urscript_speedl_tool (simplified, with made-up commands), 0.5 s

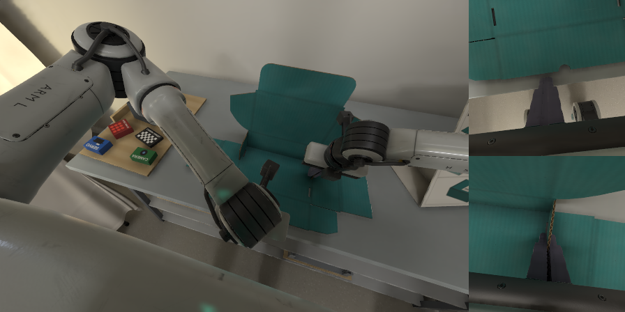R 246 466 301, 9 93 36, 95 3 -32, 2. L 45 464 157, 10 95 30, 95 0 -31, 0. Base. Head 17 52. Camera 489, 0 79 62, 100 0 0

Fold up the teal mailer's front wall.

right: speedl(in_tool([0.001, 0.004, -0.001, 0.37, 0.00, 0.13]), a=5)
right: rq_move(255)
left: speedl(in_tool([0.017, 0.004, 0.012, 0.00, 0.11, 0.00]), a=5)
left: rq_move(255)
set_base([0.000, 0.000, 0.000])
set_head([0.00, 0.00])
